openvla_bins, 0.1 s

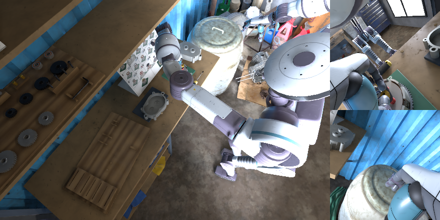R 613 -531 1368, 6 43 90, -68 -64 35, 119, tips 21 -14 152, 30 130 154, 6 130 155. L 70 -306 1350, 7 43 90, -67 -65 36, 4, tips 25 -41 132, 27 -75 135, 9 -56 80. Base. Camera 1185, -5 -43 -90

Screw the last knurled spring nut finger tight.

128 128 128 128 128 128 255 128 128 128 128 128 128 128 128 128 128 128 128 128 128 128 0 128 130 129 127 126 130 128 128 127 128 128 128
